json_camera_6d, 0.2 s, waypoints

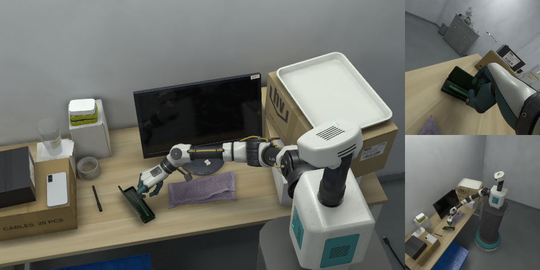R -217 241 2171, -31 77 56, -80 10 -59, 6, tips 18 31 106, 18 62 108, 7 43 74, -10 42 65, -21 39 59. Camera 1828, -3 -67 -74
{"arm": {"position": [-0.217, 0.241, 2.171], "rotation": [0.510, 0.635, -0.580, -0.801, 0.105, -0.590], "gripper": 0.006, "thumb": [0.018, 0.031, 0.106], "index": [0.018, 0.062, 0.108], "middle": [0.007, 0.043, 0.074], "ring": [-0.010, 0.042, 0.065], "little": [-0.021, 0.039, 0.059]}}

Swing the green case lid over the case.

{"arm": {"position": [-0.217, 0.239, 2.169], "rotation": [0.510, 0.635, -0.580, -0.801, 0.104, -0.590], "gripper": 0.007, "thumb": [0.018, 0.031, 0.106], "index": [0.018, 0.062, 0.108], "middle": [0.007, 0.043, 0.074], "ring": [-0.010, 0.041, 0.065], "little": [-0.021, 0.039, 0.059]}}
